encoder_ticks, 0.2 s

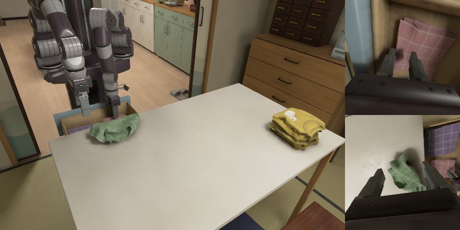R joints -5 33 3 89 -1 53 -85, 519 -153 941, 4 0 -100, -100 0 -4, 85. L joints -36 47 18 128 0 -14 -53, 262 40 698, 1 -1 -100, 100 1 1, 33. Torso joints 628. Base. Camera 1327 -280 1420, -69 46 -56, 53 85 4
1994,2424,2084,3057,2041,2648,1083,85,1633,2587,2251,3507,2045,1886,1449,33,628,0,0,2048

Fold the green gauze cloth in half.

1994,2424,2084,3057,2041,2648,1083,85,1639,2554,2240,3525,2044,1912,1445,39,628,0,0,2048
